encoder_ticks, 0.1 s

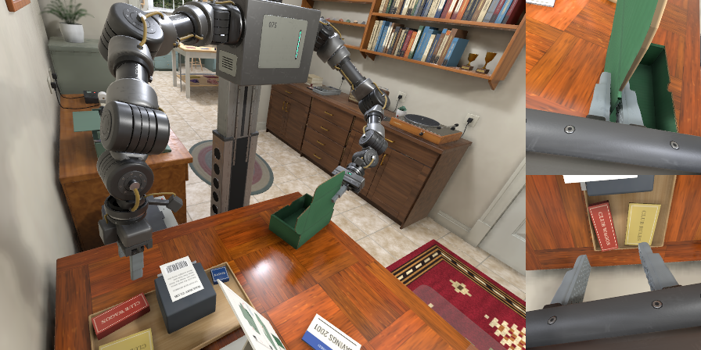R joints 86 58 -122 53 -59 13 -2, 494 -675 207, 0 -9 -100, 100 5 0, 59. L joints 52 24 -89 76 -21 14 44, 519 -15 145, 8 -86 -50, -100 -10 0, 8. Torso joints 898. Base. Camera 913 -737 668, -62 59 -52, 62 77 13
3026,2705,659,2648,1376,2201,2024,59,2636,2320,1031,2911,1806,2203,2548,8,898,0,0,2048

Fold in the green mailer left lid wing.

3027,2745,665,2671,1376,2189,2026,59,2644,2289,1025,2880,1794,2218,2541,4,897,0,0,2065
